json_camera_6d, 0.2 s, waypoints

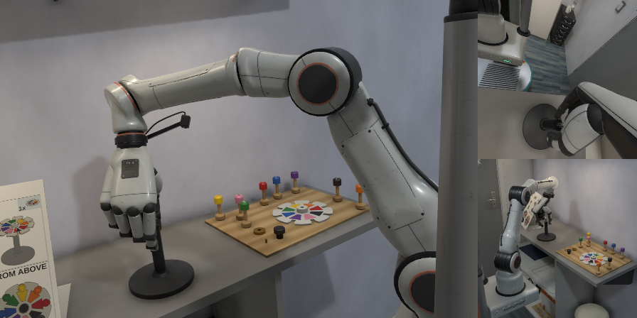R -181 162 844, 7 83 55, 6 54 -84, 20, tips 21 38 177, 22 96 178, 9 62 105, -14 57 94, -31 55 84. Base. Camera 469, -10 -96 -26
{"arm": {"position": [-0.181, 0.162, 0.844], "rotation": [0.995, -0.095, 0.015, 0.065, 0.544, -0.836], "gripper": 0.020, "thumb": [0.021, 0.038, 0.177], "index": [0.022, 0.096, 0.178], "middle": [0.009, 0.062, 0.105], "ring": [-0.014, 0.057, 0.094], "little": [-0.031, 0.055, 0.084]}, "base": [0.000, 0.000, 0.000]}

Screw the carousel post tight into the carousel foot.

{"arm": {"position": [-0.182, 0.163, 0.845], "rotation": [0.994, -0.108, 0.011, 0.068, 0.540, -0.839], "gripper": 0.020, "thumb": [0.021, 0.037, 0.177], "index": [0.021, 0.096, 0.178], "middle": [0.009, 0.062, 0.105], "ring": [-0.014, 0.057, 0.094], "little": [-0.030, 0.056, 0.085]}, "base": [0.000, 0.000, 0.000]}
